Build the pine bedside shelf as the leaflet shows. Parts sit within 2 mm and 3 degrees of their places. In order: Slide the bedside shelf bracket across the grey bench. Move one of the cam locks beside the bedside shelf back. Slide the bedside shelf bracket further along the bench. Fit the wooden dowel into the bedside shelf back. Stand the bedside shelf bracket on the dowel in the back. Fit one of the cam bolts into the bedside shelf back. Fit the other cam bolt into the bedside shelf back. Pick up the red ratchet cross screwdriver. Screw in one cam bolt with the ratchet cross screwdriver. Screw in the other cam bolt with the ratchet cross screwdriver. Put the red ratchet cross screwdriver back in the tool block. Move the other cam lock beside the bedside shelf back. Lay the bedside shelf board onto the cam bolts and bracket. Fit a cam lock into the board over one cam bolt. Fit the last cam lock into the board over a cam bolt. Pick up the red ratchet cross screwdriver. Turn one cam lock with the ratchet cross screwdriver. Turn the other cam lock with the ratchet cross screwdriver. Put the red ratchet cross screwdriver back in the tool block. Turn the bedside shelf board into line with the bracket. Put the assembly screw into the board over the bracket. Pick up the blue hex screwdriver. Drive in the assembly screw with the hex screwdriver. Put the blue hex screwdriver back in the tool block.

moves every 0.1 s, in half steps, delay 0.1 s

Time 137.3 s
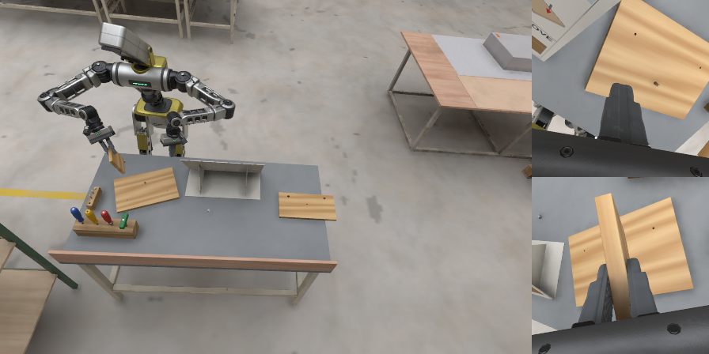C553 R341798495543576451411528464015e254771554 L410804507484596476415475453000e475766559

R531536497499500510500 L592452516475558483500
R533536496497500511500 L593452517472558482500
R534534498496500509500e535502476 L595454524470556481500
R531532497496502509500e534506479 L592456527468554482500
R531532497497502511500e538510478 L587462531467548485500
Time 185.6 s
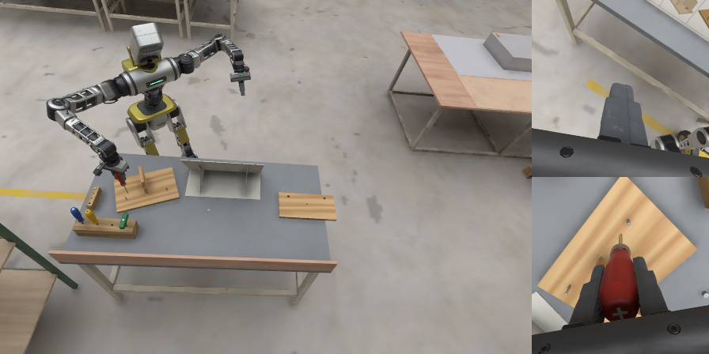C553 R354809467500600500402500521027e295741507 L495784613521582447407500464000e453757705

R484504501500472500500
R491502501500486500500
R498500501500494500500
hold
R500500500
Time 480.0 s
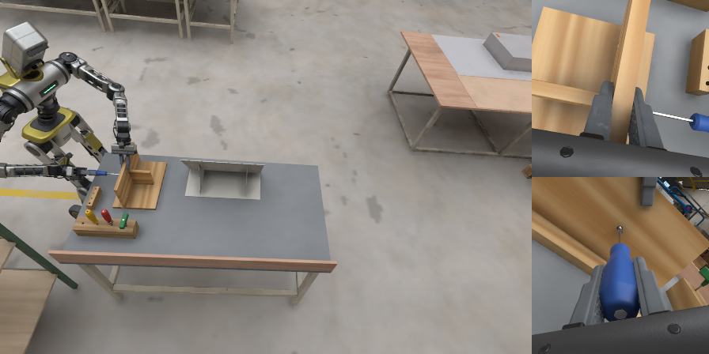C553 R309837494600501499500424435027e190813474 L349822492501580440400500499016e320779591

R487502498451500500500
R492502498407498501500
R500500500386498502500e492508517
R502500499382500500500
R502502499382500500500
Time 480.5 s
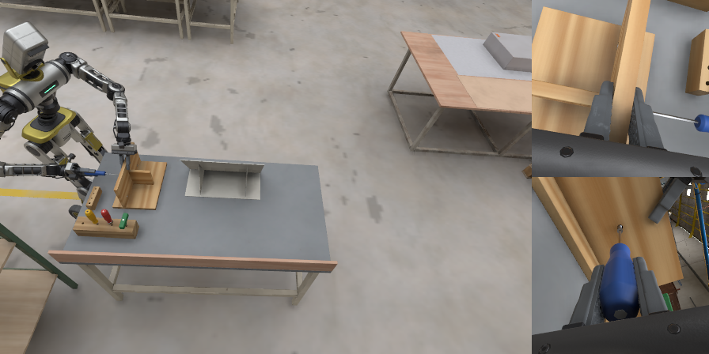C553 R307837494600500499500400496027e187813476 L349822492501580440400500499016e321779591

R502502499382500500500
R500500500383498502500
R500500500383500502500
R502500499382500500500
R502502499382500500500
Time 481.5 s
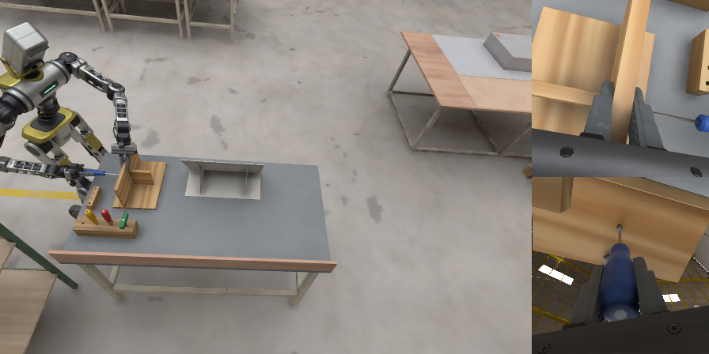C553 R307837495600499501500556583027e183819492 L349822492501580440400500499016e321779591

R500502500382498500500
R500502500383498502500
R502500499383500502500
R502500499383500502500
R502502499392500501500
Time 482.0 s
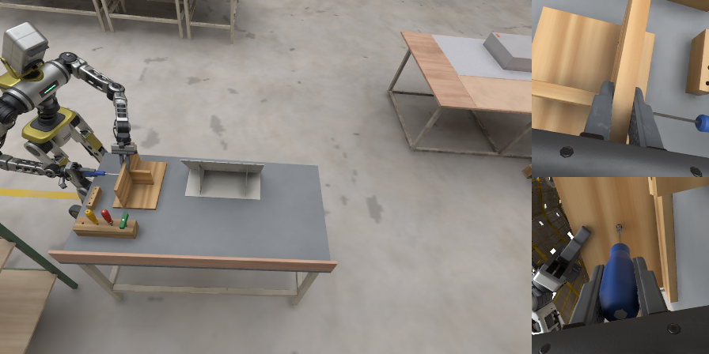C553 R307837495600501502499599488027e182821497 L349822492501580440400500499016e321779591

R506502499432498500500
R511502498
R509502499497500499500
R504502500
hold
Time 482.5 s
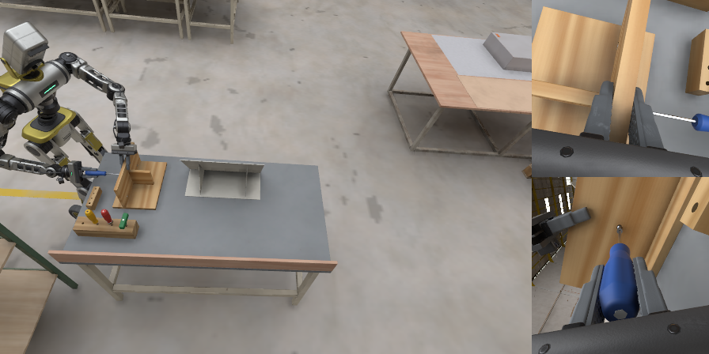C553 R308837495600501502500586448027e183822499 L349822492501580440400500499016e321779591

hold
R508500497
R515500498504500500500
R513502499531500500500
R509502499559500501500
R509500499571500501500
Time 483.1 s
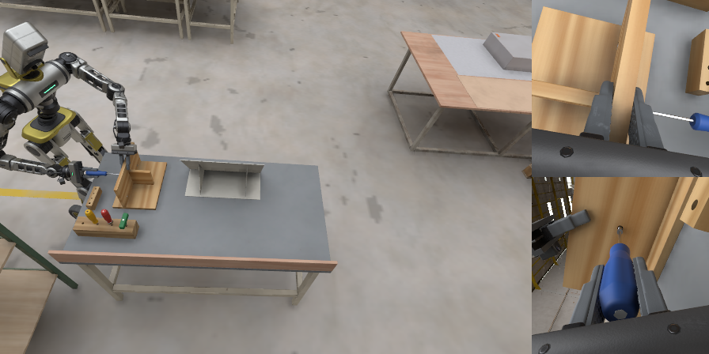C553 R310837494600501502500590457027e184822499 L349822492501580440400500499016e320779591

R509500499571500501500
R509502499548500501500
R509502499522500501500
hold
hold
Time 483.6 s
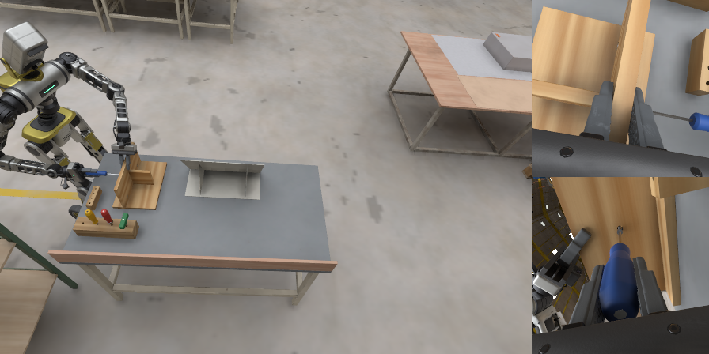C553 R310837494600500502500600500027e184822497 L349822492501580440400500499016e320779591

R509500499552500501500
R509500499599500500500
R509500499619500499500e509494476
R509500499622500499500
R509500499622500499500
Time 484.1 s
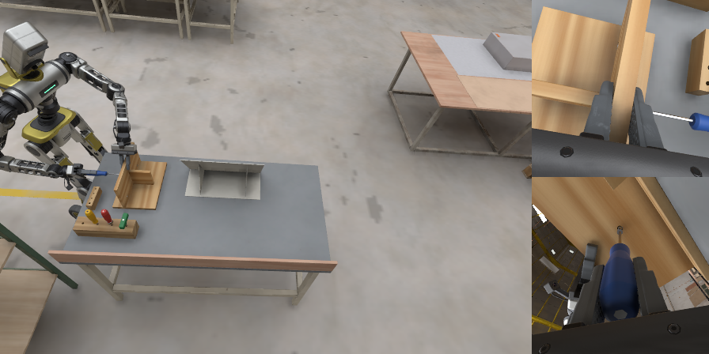C553 R310837494600499502500585553027e184821494 L349822492501580440400500499016e320779591

R509500499621500498500
R509500499621500498500
R509500499622500499500
R509500499622500499500
R508500497621500498500
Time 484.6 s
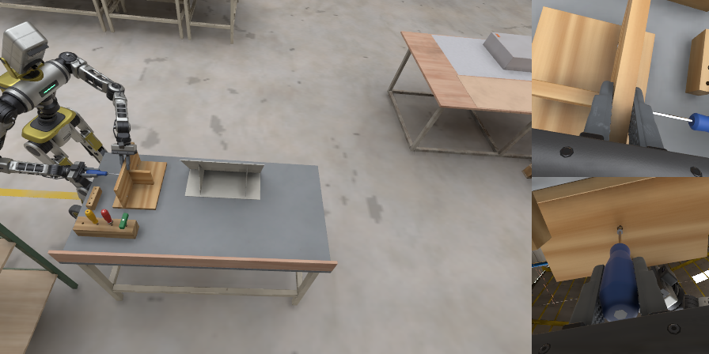C553 R310837494600498500500492600027e185819489 L349822492501580440400500499016e320779591

R508500497621500498500
R508500497622500499500
R508500497622500499500
R508500497621500498500
R508500497621500498500
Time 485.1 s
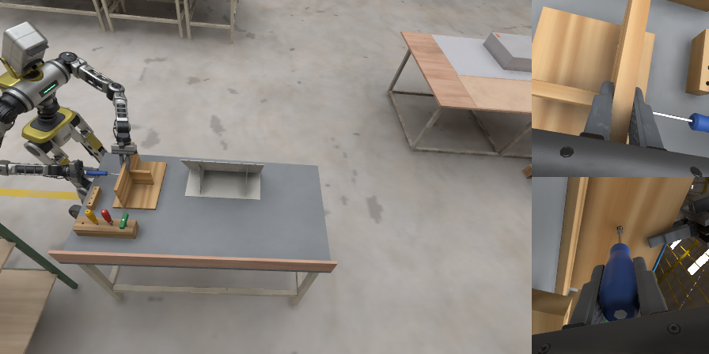C553 R310837494600499498500408540027e187816482 L349822492501580440400500499016e320779591

R508500497622500499500
R509500499622500499500
R506502499612500499500
R497502499566500499500
R487500498507500500500
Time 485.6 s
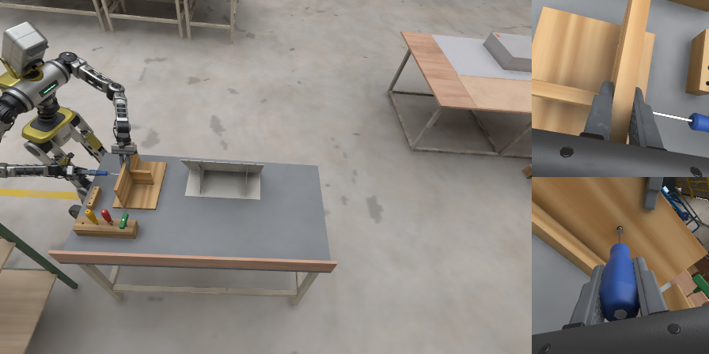C553 R310837494600501499500420440027e190813474 L349822492501580440400500499016e320779591

R486500500451500500500
R493500500407500501500
R502502499386500502500e491512520
R501500497382500500500
R501502497383498502500
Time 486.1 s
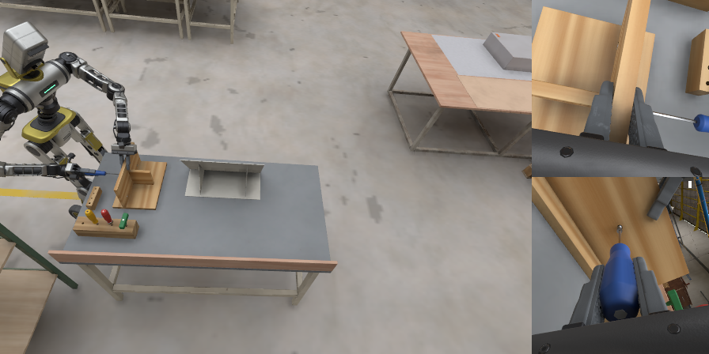C553 R308837494600500498500401486027e188813476 L349822492501580440400500499016e320779591

R502502499383500502500
R502502499382500500500
R500502500383500502500
R500500500383500502500
R500500500383500502500
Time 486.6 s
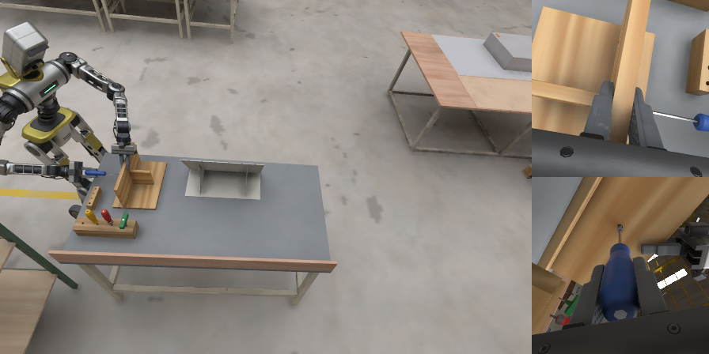C553 R308837494600499499500443582027e185817484 L349822492501580440400500499016e321779591

R502502499383498502500
R502500499383498502500
R502500499384500499500
R500500500384500499500
R500502500383500502500
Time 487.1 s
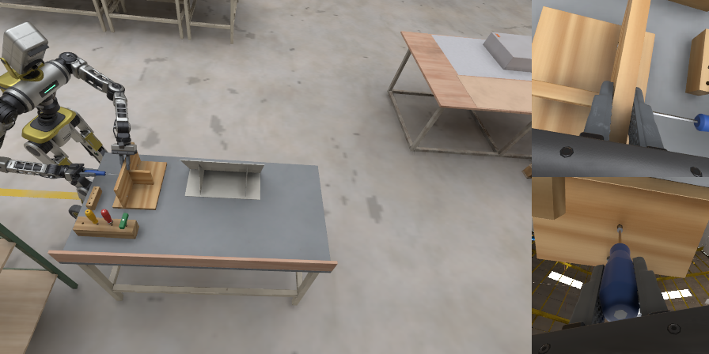C553 R308837494600499501500547588027e183819491 L349822492501580440400500499016e320779591

R501502497383500502500
R501502497383498502500
R502502499383498502500
R502500499384500499500
R502502499391500499500
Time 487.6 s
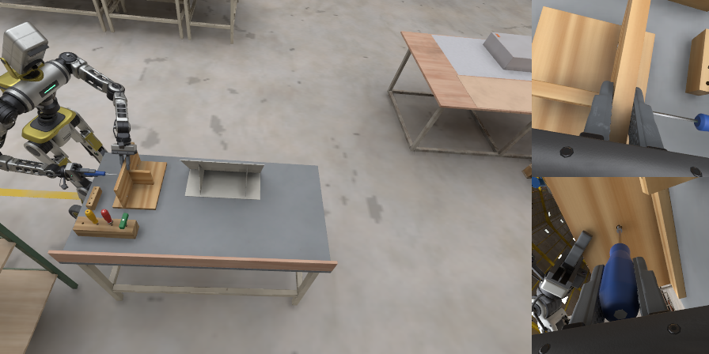C553 R308837494600501502499600498027e182821496 L349822492501580440400500499016e321779591

R504502500433500502500
R511500498477500500500
R509500499
R504502500
hold
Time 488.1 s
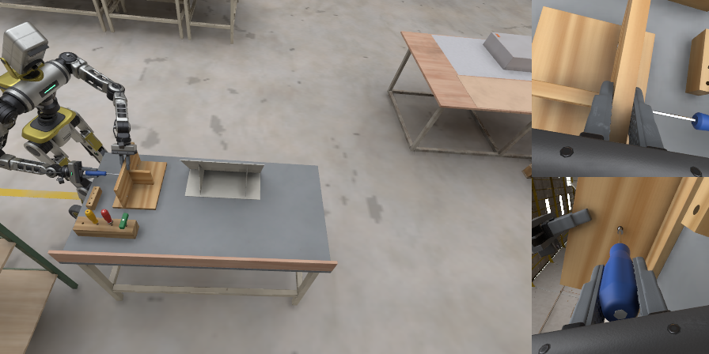C553 R309837494600501501500586448027e183822499 L349822492501580440400500499016e321779591

hold
R497502499
R494504501
R498504501
R506502499
hold
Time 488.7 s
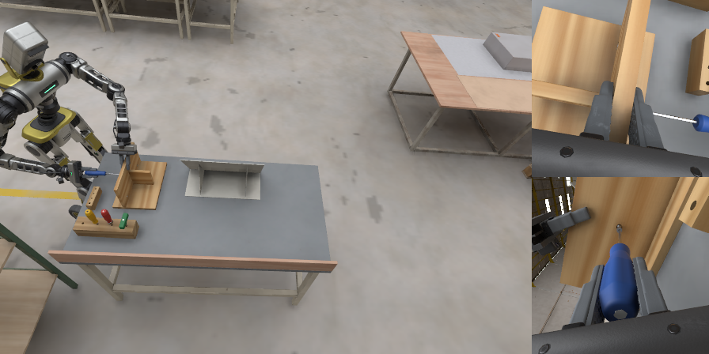C553 R308837495600501501500586449027e183822500 L349822492501580440400500499016e320779591

R503500498498500501500
hold
hold
R510502501
R516500499507500500500
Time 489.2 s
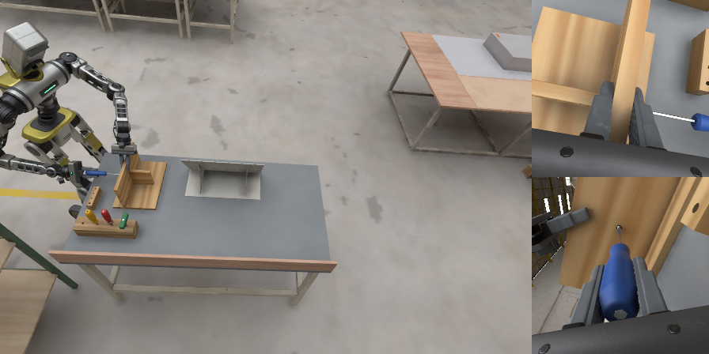C553 R309837494600501501500586448027e183822499 L349822492501580440400500499016e320779591

R513502499533500501500
R509502499558500499500
R507502500571500501500
R507500500571498501500
R507502500548498501500
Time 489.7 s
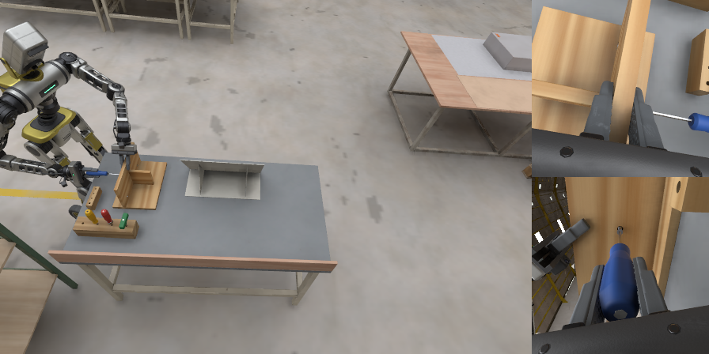C553 R310837495600500501500598481027e185823498 L349822492501580440400500499016e320779591

hold
hold
R507502500554500500500
R507502500602500500500
R509500499620498501500
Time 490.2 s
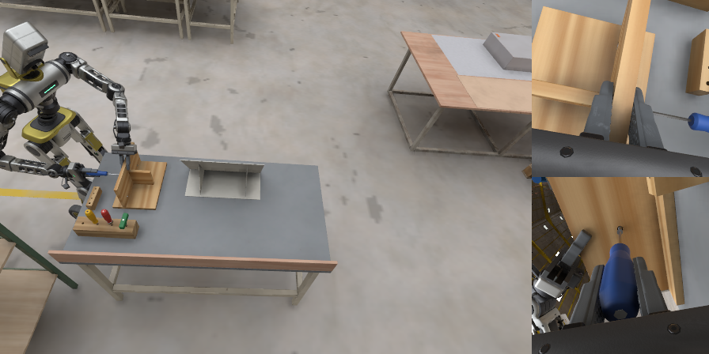C553 R310837495600500501500599513027e185822497 L349822492501580440400500499016e320779591

R509500499622498499500e507494470
R508500502622500499500e508494471
R508500502622500499500
R509500499622498499500
R509500499621498498500
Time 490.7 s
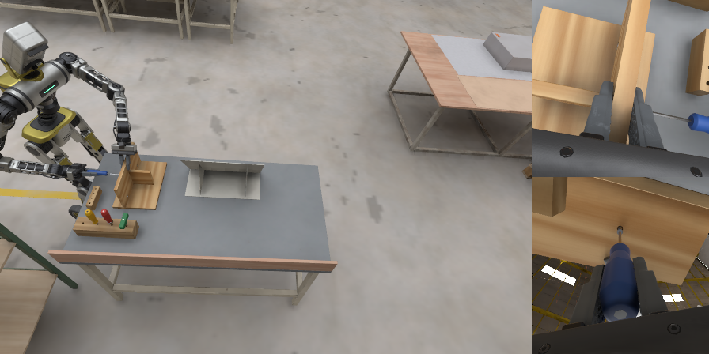C553 R310837495600499500501535594027e185821492 L349822492501580440400500499016e320779591

R509500499621498498500
R509500499622498499500
R509500499622498499500
R509500499622500499500
R509500499622500499500
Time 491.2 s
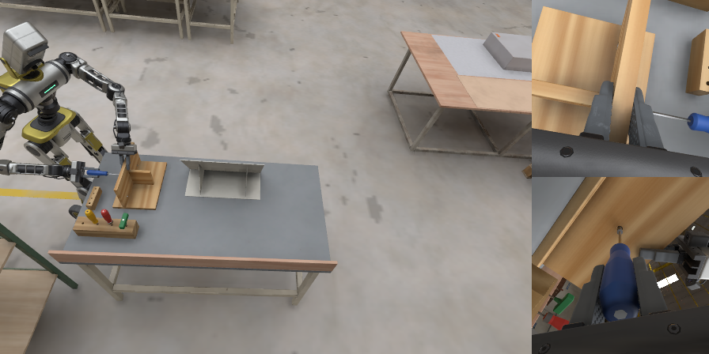C553 R310837494600499499500434575027e187818484 L349822492501580440400500499016e320779591

R509502499622500499500
R509502499621500498500
R509502499622500499500
R509502499622498499500
R506502499612498499500
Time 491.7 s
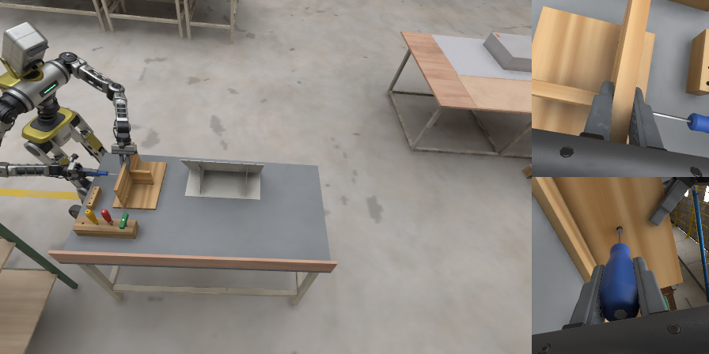C553 R310837494600500498500403477027e190815477 L349822492501580440400500499016e320779591

R497500499564498500500
R488500500506500501500
R487500501446500500500
R493500500404498501500
R499502498388498501500
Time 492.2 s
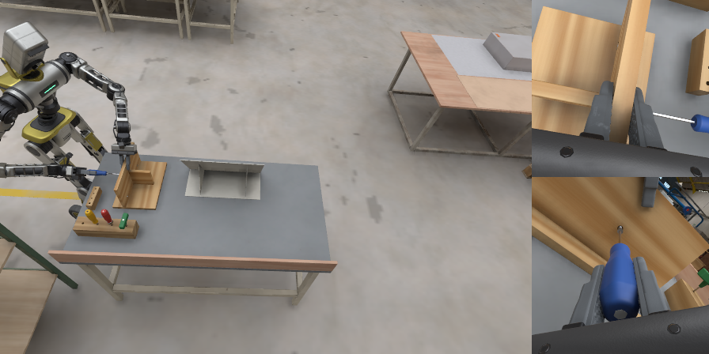C553 R309837495600501499500414448027e189812474 L349822492501580440400500499016e320779591

R501502497385500501500
R502502499382500500500
R502502499383500502500
R500500500383500502500
R500500500382500500500
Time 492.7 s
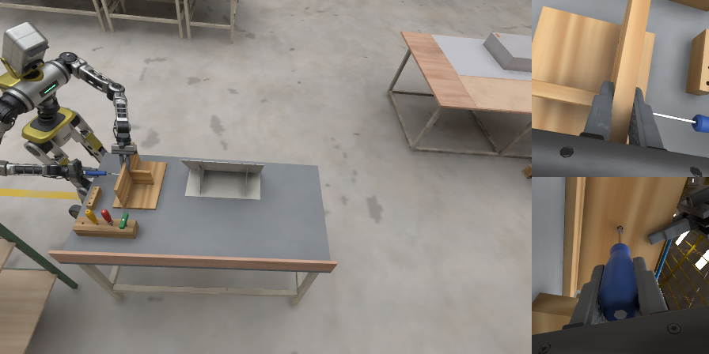C553 R309837495600499499500414551027e186816482 L349822492501580440400500499016e320779591

R501500497384500499500
R501502497385498501500
R500502500383500502500
R500502500383500502500
R500500500385500501500
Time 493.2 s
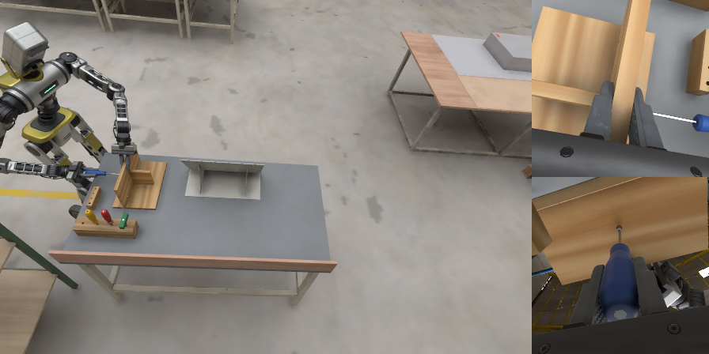C553 R308837495600498501499506600027e184819489 L349822492501580440400500499016e320779591

R502500499385500501500
R502502499383500502500
R502500499383498502500
R500500500385498501500
R500502500385498501500
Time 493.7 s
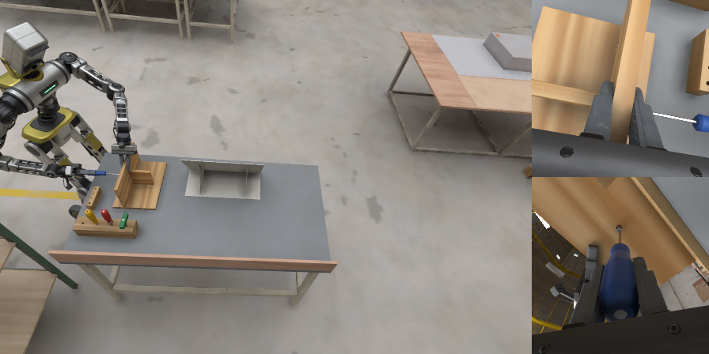C553 R308837495600500502499591540027e183821495 L349822492501580440400500499016e320779591

R500502500384500499500
R502502499391500499500
R506502499432500500500
R511500498477500500500
hold
